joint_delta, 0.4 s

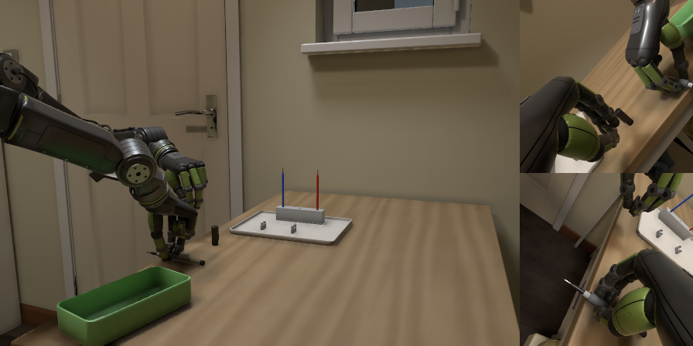R joints 85 1 -117 58 -52 33 137, 522 110 14, -1 0 -100, 18 98 0, 6, tips 16 35 124, 24 57 124, 7 56 125, -10 43 56, -22 42 51. L joints 14 56 -23 111 56 -35 -3, 511 248 77, 39 -16 -91, -76 50 -41, 2, tips 15 -37 124, 24 -55 126, 6 -54 125, -10 -41 59, -21 -41 53. Torso joints 369. Base. Camera 929 -666 317, -27 95 -17, 96 27 -2

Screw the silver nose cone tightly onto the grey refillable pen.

R488499500494499498491494t503530487i497487495m498486493r500500500l500500500 L189390661592253777564498t500494498i500504500m500502499r500500500l500500500 T498 B500500500
